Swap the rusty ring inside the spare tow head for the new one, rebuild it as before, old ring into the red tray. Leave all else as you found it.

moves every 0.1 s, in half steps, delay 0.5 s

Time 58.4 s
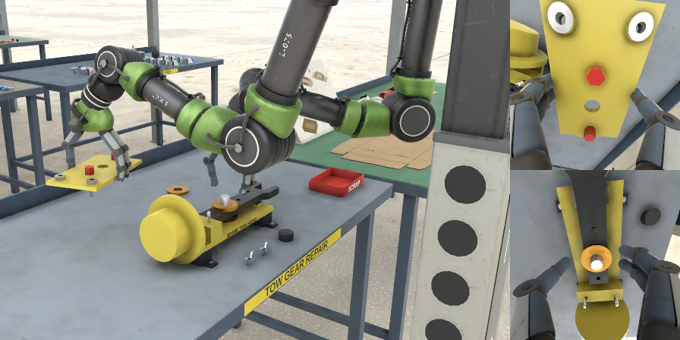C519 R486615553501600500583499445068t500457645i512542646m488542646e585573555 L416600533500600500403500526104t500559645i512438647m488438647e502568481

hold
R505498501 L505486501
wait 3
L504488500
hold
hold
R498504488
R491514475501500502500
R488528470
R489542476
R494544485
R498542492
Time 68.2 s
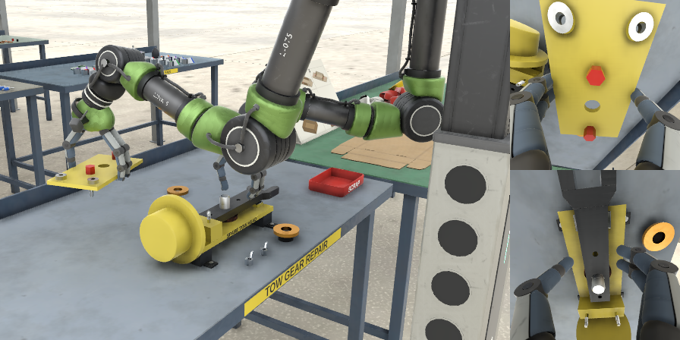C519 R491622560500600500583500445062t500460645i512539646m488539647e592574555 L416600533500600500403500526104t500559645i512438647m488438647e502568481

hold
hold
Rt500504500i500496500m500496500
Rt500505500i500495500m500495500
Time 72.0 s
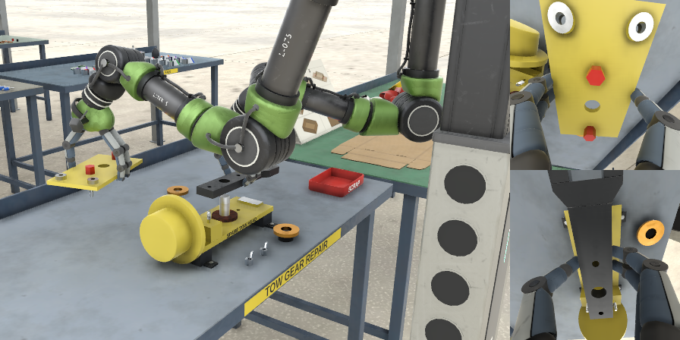C519 R491612560500600500583500445039t500472644i512528647m488528646e591574555 L416600533500600500403500526104t500559645i512438647m488438647e503568481

R491488512
R474488527502500499500
R449486552503500498500
R428486571504498495500
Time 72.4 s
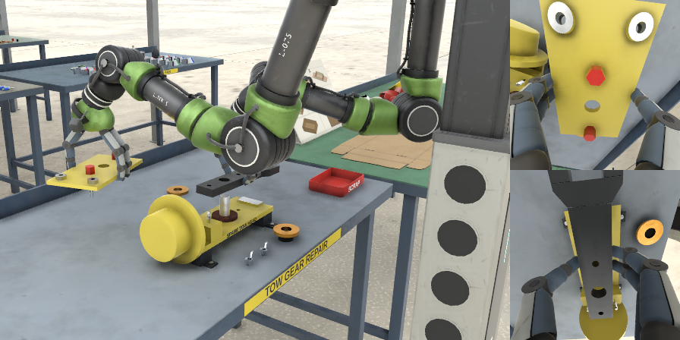C519 R491612560500600500583500444039t500472644i512528647m488528646e591574555 L416600533500600500403500526104t500559645i512438647m488438647e503568481

R412486587504498495500
R404490594504500495500
R410510588505500497500
R424534576505500497500
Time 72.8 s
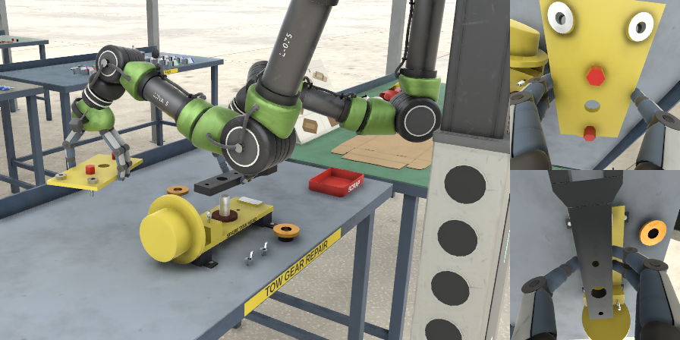C519 R486612565501600501583500444039t500472644i512528647m488528646e587574555 L416600533500600500403500526104t500559645i512438647m488438647e503568481

R449562552
R471580530t500544475i500462483
R491590512
R501590502
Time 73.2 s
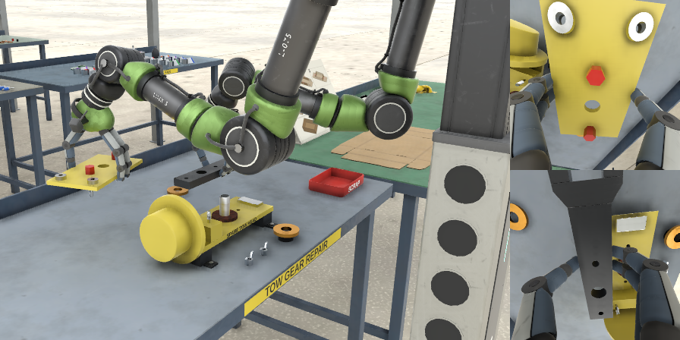C519 R473612578504600502583498444039t500472644i512528647m488528646e571572557 L416600533500600500403500526104t500559645i512438647m488438647e503568481

R504576500
R503558498
R503540498
R503528498
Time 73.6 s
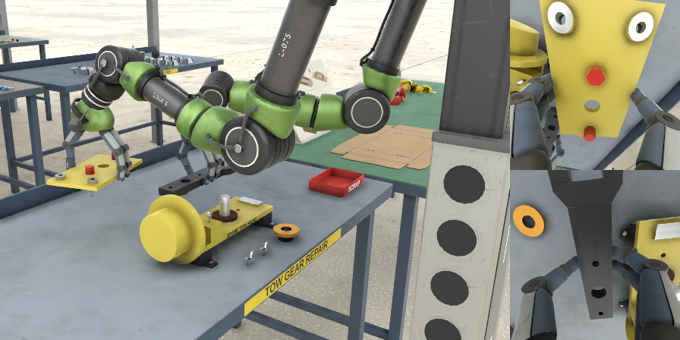C519 R466625585505600503583498445039t500472644i512528647m488528646e564570559 L416600533500600500403500526104t500559645i512438647m488438647e503568481

R505514497
hold
hold
hold
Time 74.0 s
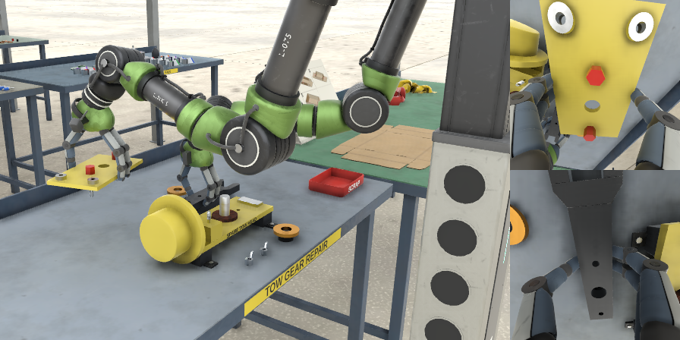C519 R465638585505600504583498445039t500472644i512528647m488528646e563570559 L416600533500600500403500526104t500559645i512438647m488438647e503568481

hold
R504502500t500524491i500479494m500479494
Rt500501500i500499500m500499500
Rt500499500i500501500m500501500
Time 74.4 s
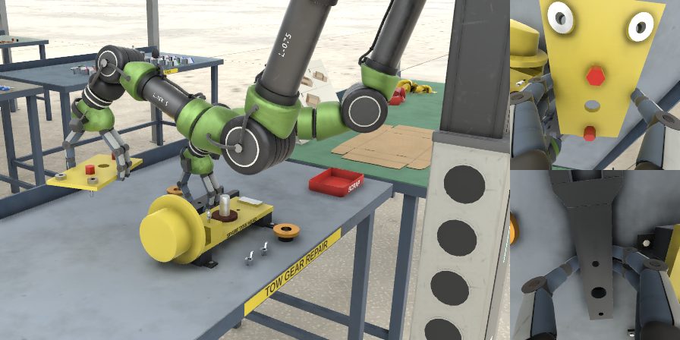C519 R466640585504600504583498445039t500472644i512528647m488528646e563570559 L416600533500600500403500526104t500559645i512438647m488438647e503568481

Rt500498500i500503500m500503500
Rt500498499i500504499m500504500
Rt500494500i500507499m500508500
Rt500492501i500506500m500509501
Rt500494501m500509501
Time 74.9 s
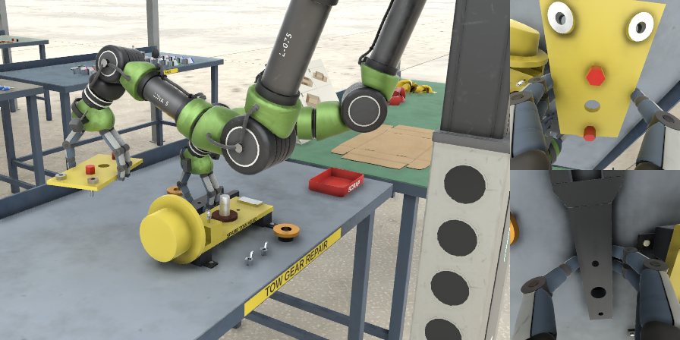C519 R465640585504600503583498445042t500470644i512530647m488529646e562570560 L416600533500600500403499526104t500559645i512438647m488438647e503568481

Rt500497501m500508501
Rt500498501m500506501
R506492499
R506476499t500498501
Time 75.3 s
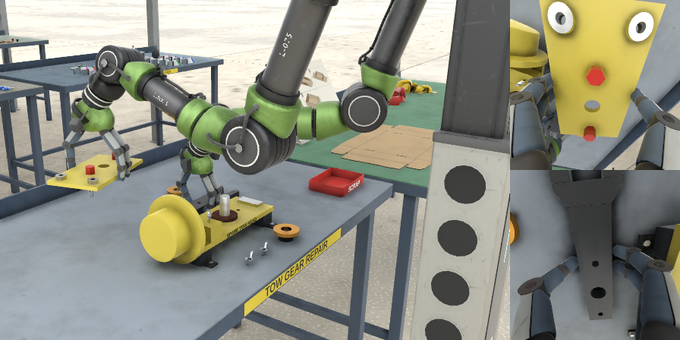C519 R465640585504600504583498445052t500465644i512535646m488533646e562570560 L416600533500600500403500526104t500559645i512438647m488438647e503568481

R504446500t500499501m500501500
R504414500t500501500m500497500
R506390494
R511378487m500497500
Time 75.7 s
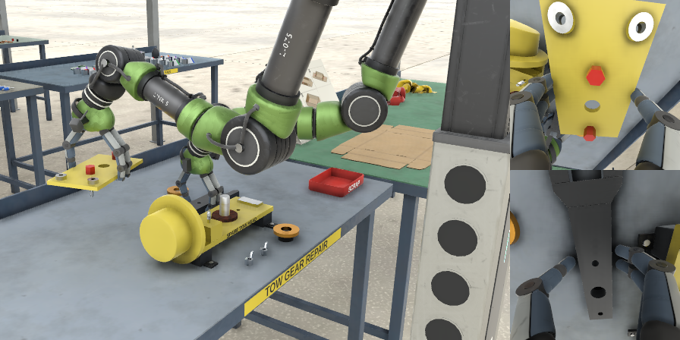C519 R465640585504600504583499445059t500462645i512537647m488540647e562570559 L416600533500600500403500526104t500559645i512438647m488438647e503568481

R520390466498500501500
R535416436
R551450404497500502500
R566474377496500505500
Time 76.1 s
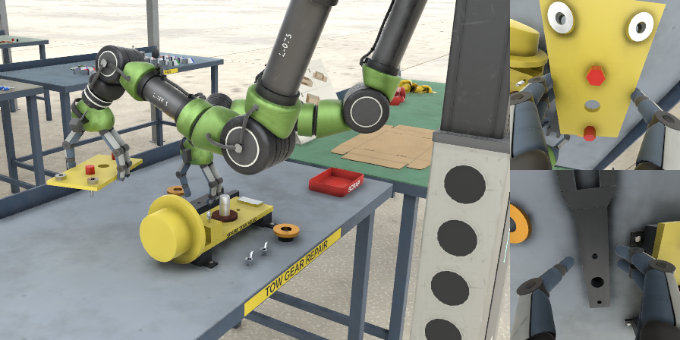C519 R466630585504600504583499445059t500461646i512537647m488539647e564570559 L416600533500600500403500526104t500559645i512438647m488438647e503568481

R573490366496500505500
R573496366496500505500
R565500384
R550500409498500504500
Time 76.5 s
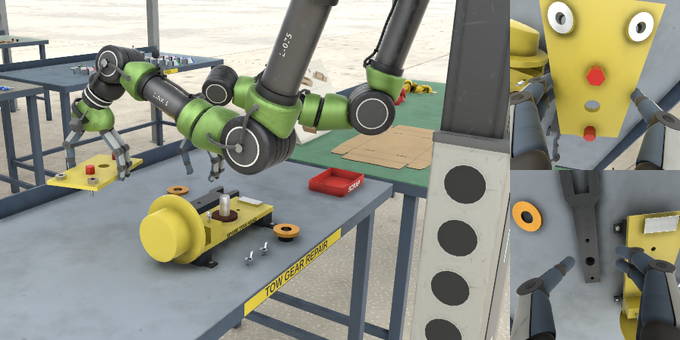C519 R470615575503600503583499445058t500462646i512537647m488538647e568571557 L416600533500600500403500526104t500559645i512438647m488438647e503568481

R533500442
R519500468
hold
hold
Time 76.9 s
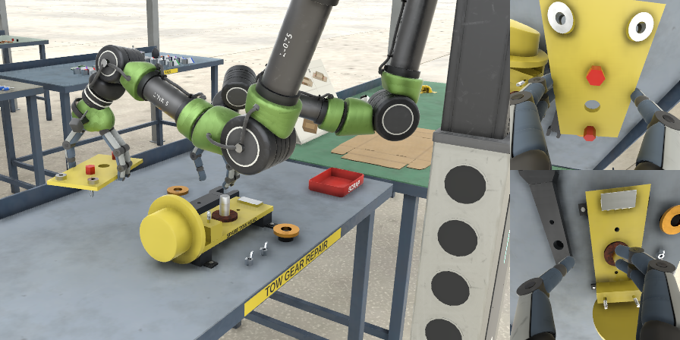C519 R481614554501600502583500445058t500462646i512537647m488538647e579573554 L416600533500600500403500526104t500559645i512438647m488438647e503568481

hold
hold
hold
hold
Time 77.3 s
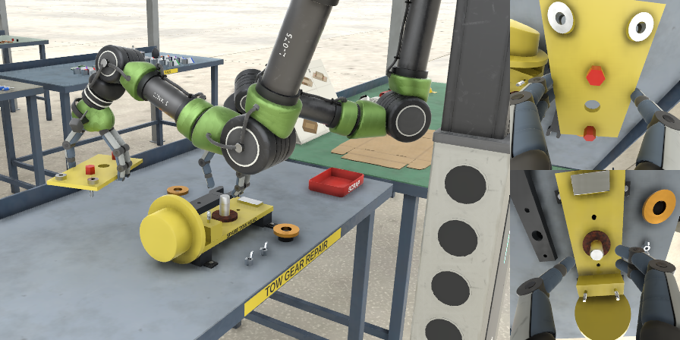C519 R483614549500600501583501445058t500462646i512537647m488538647e583573554 L416600533500600500403500526104t500559645i512438647m488438647e502568481

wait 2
R503518498
R503540498498500501500
R503564498
R504576500497500499500
R504570500
R504556500
R504534500
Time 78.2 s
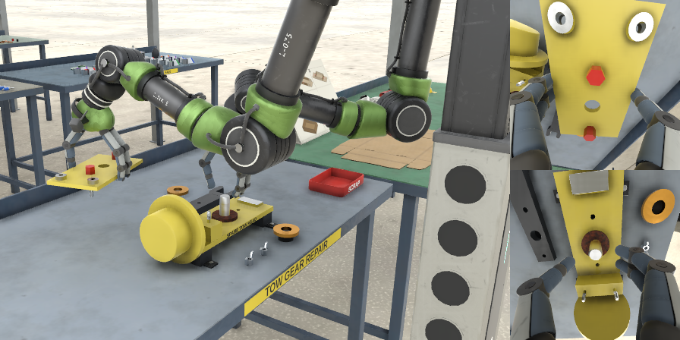C519 R484616549500600501583501445058t500462646i512537647m488538647e583573554 L416600533500600500403500526104t500559645i512438647m488438647e502568481

hold
hold
Rm500499500
hold
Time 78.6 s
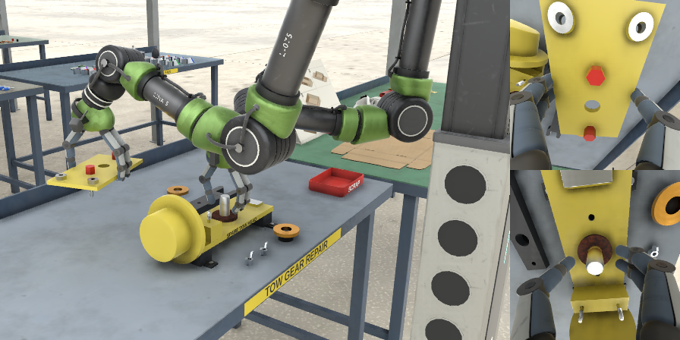C519 R484627548501600500583499445058t500462646i512537647m488538647e584573554 L416600533500600500403500526104t500559645i512438647m488438647e502568481

hold
Ri500495500m500495500
hold
hold
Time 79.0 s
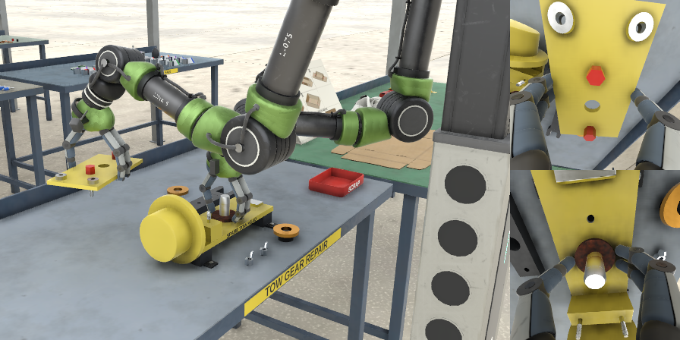C519 R484630549500600499583499445058t500462646i512537647m488538647e584573554 L416600533500600500403500526104t500559645i512438647m488438647e502568481

R503500501i500495500m500495500
Ri500495500m500495500
Ri500499500m500495500
Rt500509499i500493499m500493499
Rt500529491i500479494m500479494
Rt500545480i500465487m500466487
Rt500548476i500461484m500462484
Rt500541479i500461484m500461484
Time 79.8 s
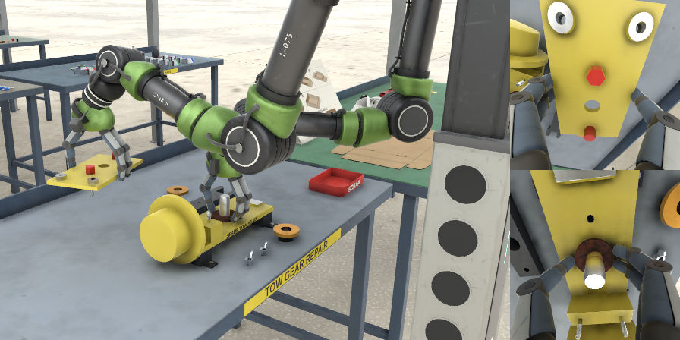C519 R484630549501600499583499445054t500462645i512533647m488533647e584573554 L416600533500600500403500526104t500559645i512438647m488438647e502568481

Rt500540479i500463485m500463485
Rt500541479
Ri500462485
hold
hold
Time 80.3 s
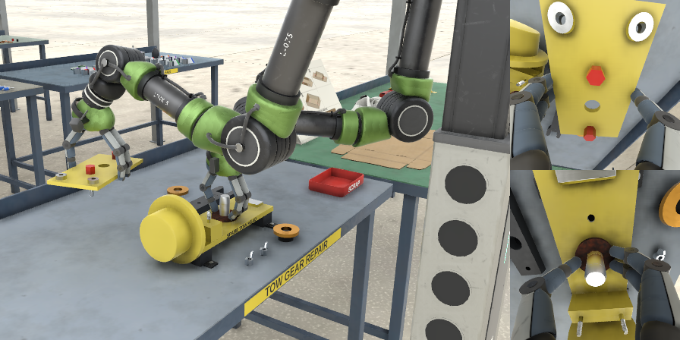C519 R483629549500600499583499445040t500472643i512529645m488529645e583573554 L416600533500600500403499526104t500559645i512438647m488438647e502568481

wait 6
R504504500
hold
R504500500
R504498500
R504496500
R504490500
R504478500 Lt500442489m500547496
R504466500
R504456500
R504452500
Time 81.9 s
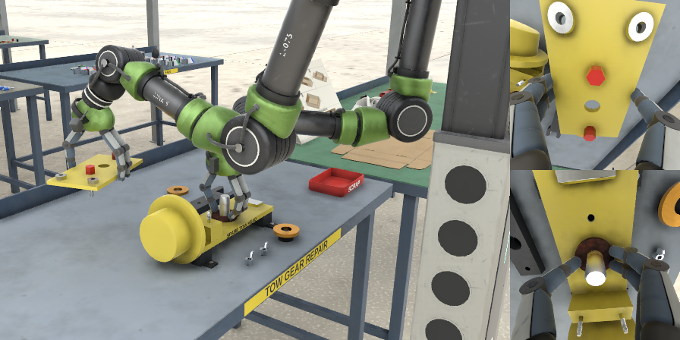C519 R483629548501600499583499445040t500471643i512528646m488528646e583573554 L416600533500600500403500526104t500559645i512438647m488438647e502568481

R502452499
R502452499
R502452499
R504450500
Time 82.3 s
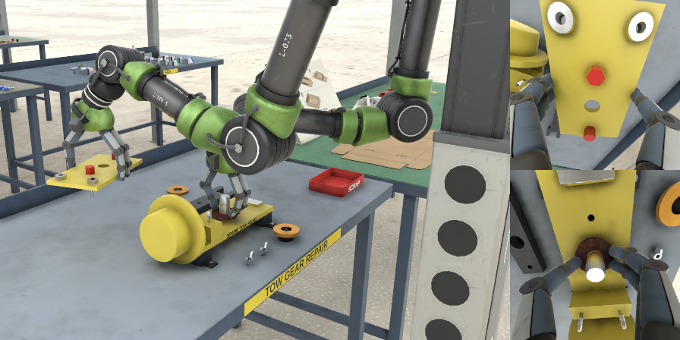C519 R484626549501600499583499445039t500471643i512528647m488528646e584573554 L416600533500600500403500526104t500559645i512438647m488438647e502568481

R505448501
R509448504500502500500
R517456513500510500500
R528470525500518500500
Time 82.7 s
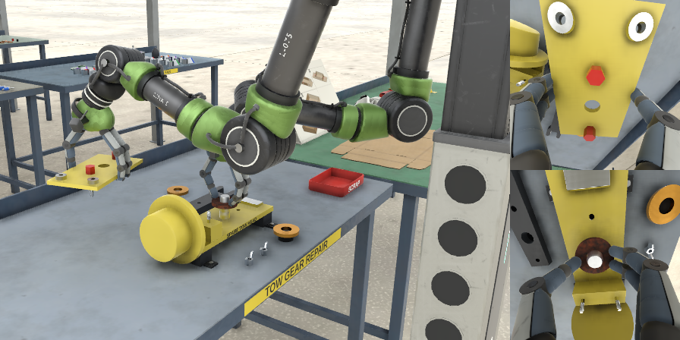C519 R484619548500600500583499445039t500471643i512528647m488528646e583573554 L416600533500600500403500526104t500559645i512438647m488438647e502568481

R545484543501530502500
R558492557501540502500
R568496567500546500500
R574498573500550500500
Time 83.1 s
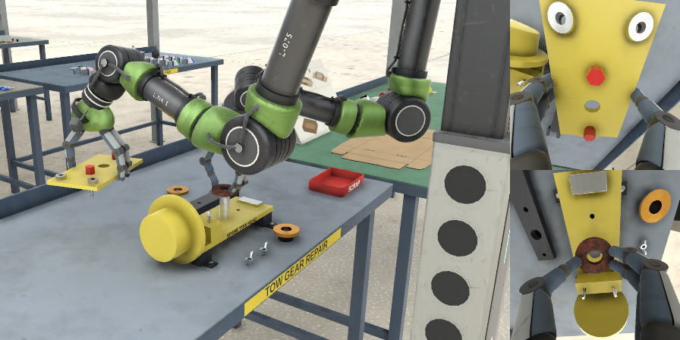C519 R484611549500600500583499444039t500472643i512528647m488528646e582573554 L416600533500600500403500526104t500559645i512438647m488438647e502568481

R577498574500552500500
R578500575502552499500
R578500575502552499500
R576500576502552499500
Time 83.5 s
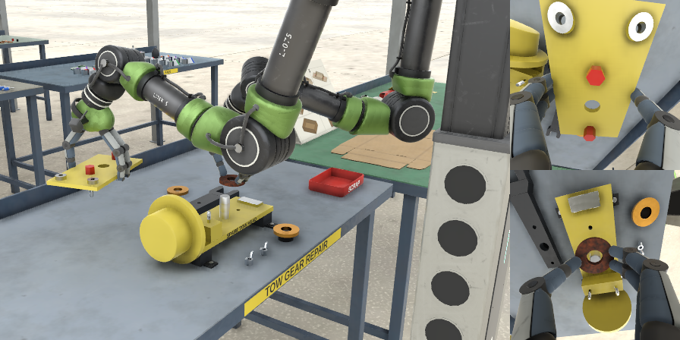C519 R490608555500600500573500432039t500472643i512528647m488528646e588574555 L416600533500600500403500526104t500559645i512438647m488438647e502568481

R576500576500552500500
R576500576500552500500
R578500575500552500500
R578500575502552499500
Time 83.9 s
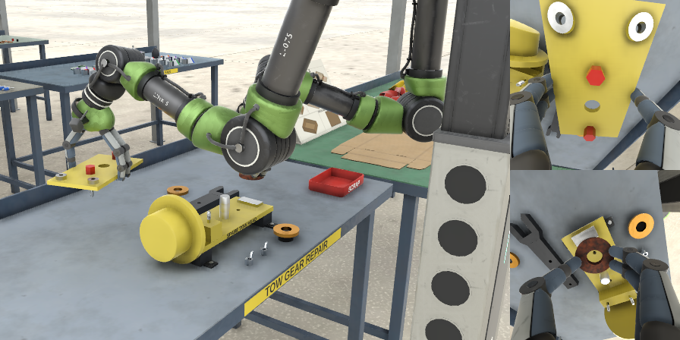C519 R502608567500600499551500414039t500472643i512528647m488528646e596573555 L416600533500600500403500526104t500559645i512438647m488438647e502568481

R578500575502552499500
R577498574502552499500
R577498574502552499500
R577500574502552499500
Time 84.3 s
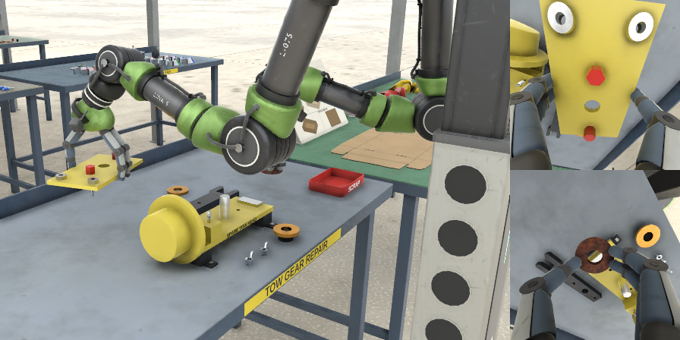C519 R513609579499600499525499403039t500472643i512528647m488528646e603573553 L416600533500600500403500526104t500559645i512438647m488438647e502568481

R576500576502552499500
R576500576502552499500
R576498576502552499500
R577498574502552499500
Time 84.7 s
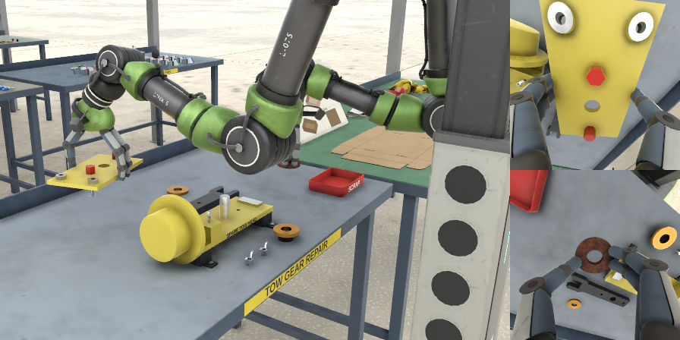C519 R525609591499600499497499400039t500472643i512528647m488528646e606572550 L416600533500600500403500526104t500559645i512438647m488438647e502568481

R577498574502552499500
R577500574502554499500
R576500576502552499500
R575504575500552500500
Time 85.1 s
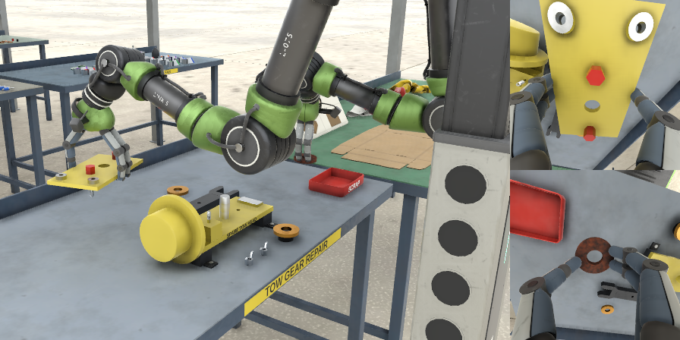C519 R538609605500600499465499406039t500472643i512528647m488528646e605572545 L416600533500600500403500526104t500559645i512438647m488438647e502568481

R571516572500548500500
R565536564502544499500
R550564547502534499500
R533584529502522499500
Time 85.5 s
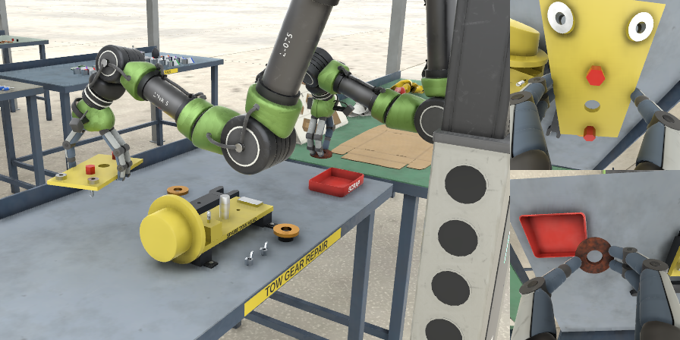C519 R548610615499600500443500418039t500472643i512528647m488528646e601572544 L416600533500600500403500526104t500559645i512438647m488438647e502568481

R519584512
R509570504
R504544500
hold
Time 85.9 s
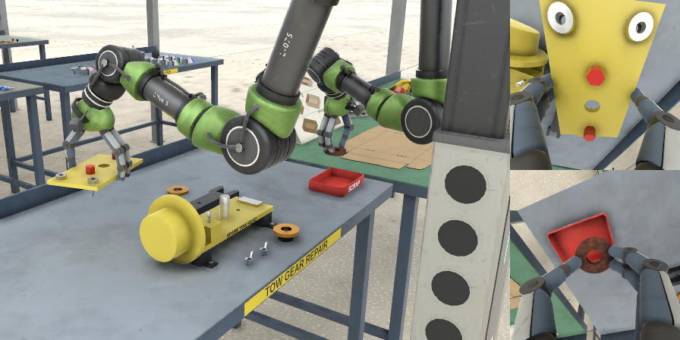C519 R559613627499600500423499436039t500472643i512528647m488528646e595573546 L416600533500600500403500526104t500559645i512438647m488438647e502568481

hold
hold
R503498498
hold
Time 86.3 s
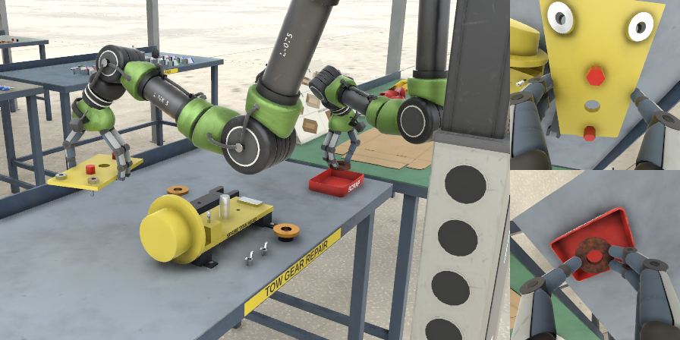C519 R562626629500600500419500441039t500472643i512528647m488528646e595573546 L416600533500600500403499526104t500559645i512438647m488438647e502568481

hold
hold
hold
hold
R502498496
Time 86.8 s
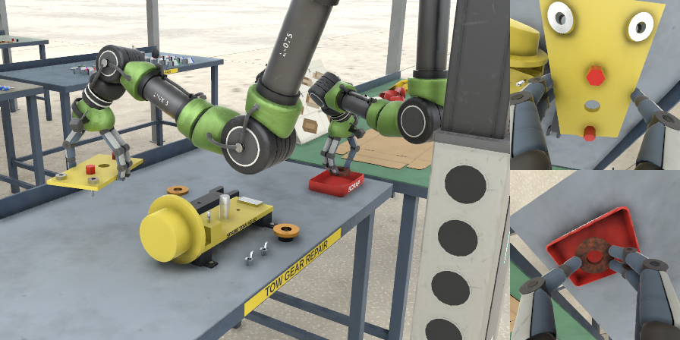C519 R562628629500600500419500441039t500472643i512528647m488528646e595573546 L416600533500600500403500526104t500559645i512438647m488438647e502568481

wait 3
R499508505
R494518510
R494536510
R497550506
R499552503
R502544499
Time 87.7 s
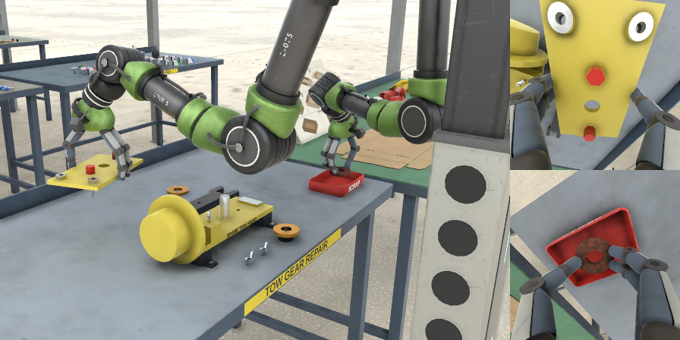C519 R562628629500600500419500441039t500472643i512528647m488528646e595573546 L416600533500600500403499526104t500559645i512438647m488438647e502568481

R502528499
hold
hold
hold
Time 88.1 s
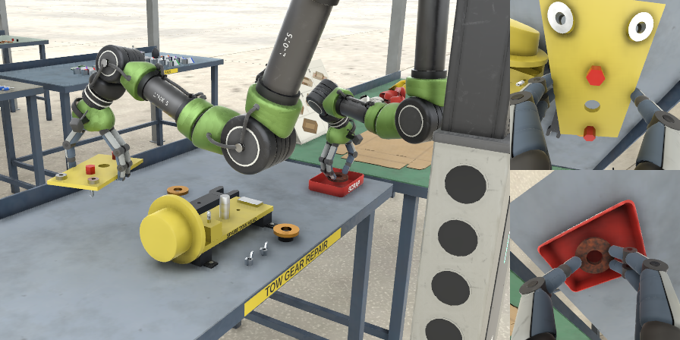C519 R561635631500600500419500441039t500472643i512528647m488528646e594573548 L416600533500600500403500526104t500559645i512438647m488438647e502568481

hold
hold
R503504498t500532487i500472490m500473490
Rt500510499i500492498m500492498
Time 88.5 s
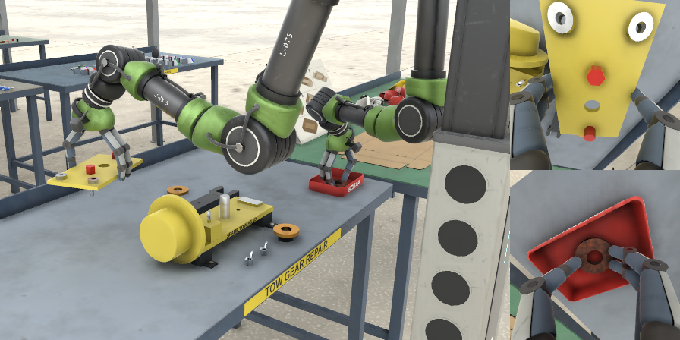C519 R561638631500600500419500441039t500471643i512528647m488528646e594573548 L416600533500600500403499526104t500559645i512438647m488438647e502568481

Rt500493502i500507500m500507500
Rt500490502i500510500m500510500
Rt500488502i500512501m500512501
Rt500488502i500508500m500507501
Rt500492501i500502500m500502500
R504496500t500498500i500499500m500499500
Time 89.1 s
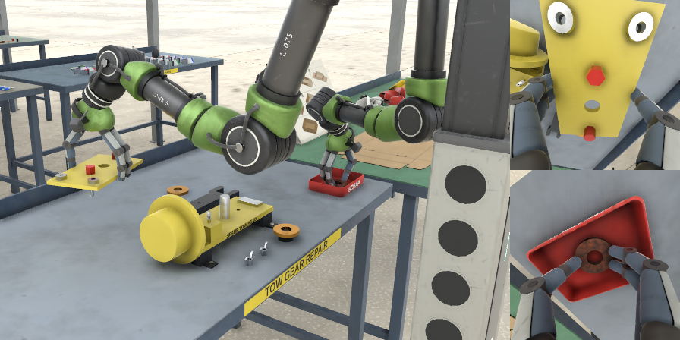C519 R561638631499600500419500441040t500471644i512528646m488528646e594573548 L416600533500600500403500526104t500559645i512438647m488438647e502568481

R502480499t500503500
R502460499
R495436499500496500500
R484422496500492500500
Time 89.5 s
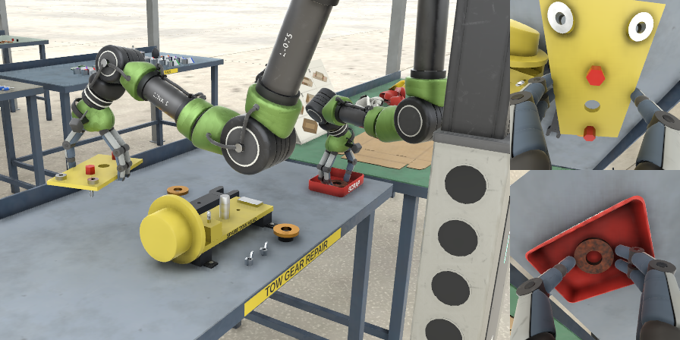C519 R561639631500600500419500441062t500459646i512538647m488538647e594573548 L416600533500600500403500526104t500559645i512438647m488438647e502568481

R459432493500484500500
R431454489500476500500
R401476485500464500500
R376490481500456500500
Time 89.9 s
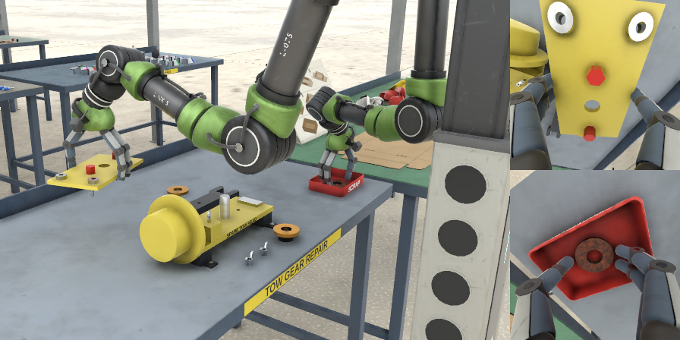C519 R561635631500600500419500441059t500461646i512537647m488537647e594573548 L416600533500600500403499526104t500559645i512438647m488438647e502568481

R359496479498448501500
R351498477498446501500
R345498476499444503500
R345498476499444503500
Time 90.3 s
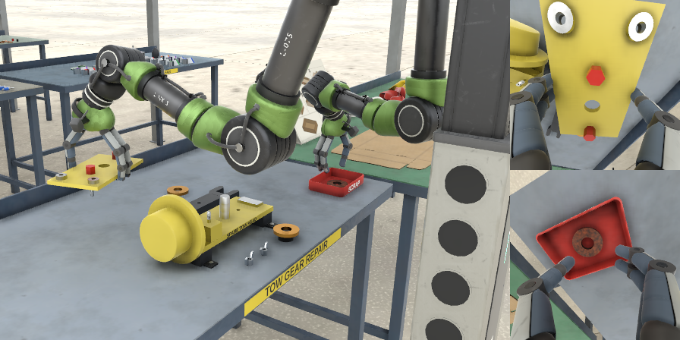C519 R553626630500600501425500434059t500461646i512537647m488537647e593573550 L416600533500600500403499526104t500559645i512438647m488438647e502568481

R345498476499442503500
R345498476498442501500
R344498477498442501500
R344498477501444502500
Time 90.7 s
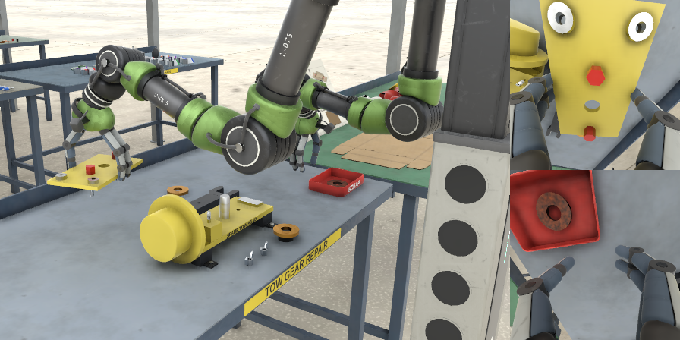C519 R531625627501600500446501416059t500461646i512537647m488537647e587574557 L416600533500600500403499526104t500559645i512438647m488438647e502568481

R344498477501444502500
R345498476499444503500
R345496476499442503500
R347496475499444503500
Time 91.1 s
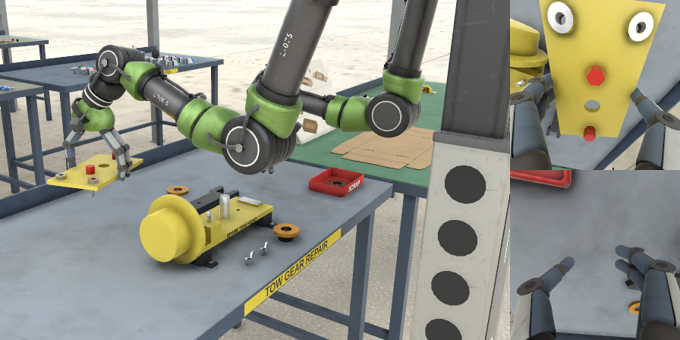C519 R506625623501600500474500403059t500461646i512537647m488537647e575572563 L416600533500600500403499526104t500559645i512438647m488438647e503568481

R354496478499446503500
R366498480501452502500
R389502483499460503500
R417508488501468502500
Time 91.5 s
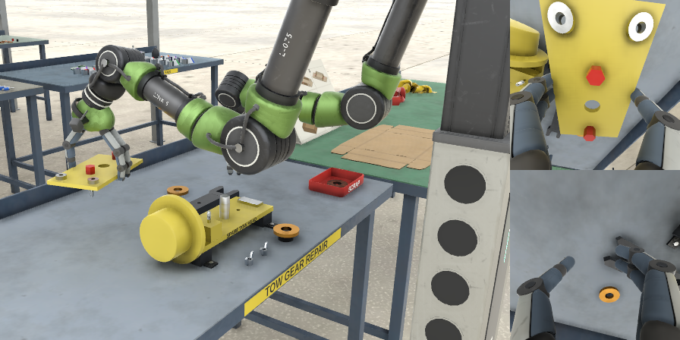C519 R481626620501600500505500400059t500461646i512537647m488537647e559568568 L416600533500600500403499526104t500559645i512438647m488438647e503568481

R448520490499480503500
R474530494
R492526498499496503500
hold
